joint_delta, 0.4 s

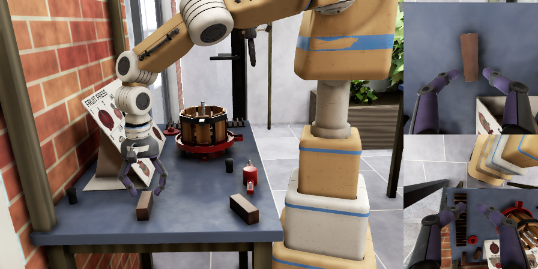R joints 124 36 -117 121 -69 26 66, 313 -241 276, -12 4 -99, -29 95 8, 17, tips 0 -17 146, 0 17 146. L joints 82 40 -124 52 -54 18 -50, 438 474 48, 0 0 -100, 94 35 0, 42, tips 0 30 146, 0 -29 147. Torso joints 590. Base. Camera 25 1108 441, 35 -88 -32, -94 -35 -5

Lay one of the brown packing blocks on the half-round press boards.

R500500500500500500500499t500500500i500500500 L481489499477515505498468t500487500i500513499 B500500500
